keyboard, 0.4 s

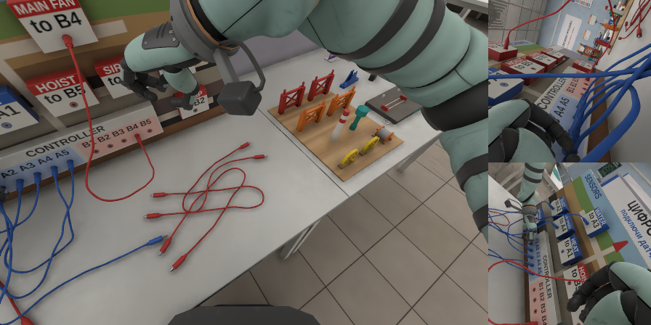R -104 177 229, -17 95 25, -97 -21 15, 7, tips 15 26 90, 15 54 91, 5 36 62. L -547 436 223, 13 78 61, -66 53 -53, 0, tips 15 -32 90, 16 -44 91, 5 -38 53. Base. Head 0 41. Camera 506, 0 80 60, 100 0 0

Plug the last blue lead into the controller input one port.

R> x1 L> z6 thumb -1 17 7 index -3 -19 7 middle 0 0 8
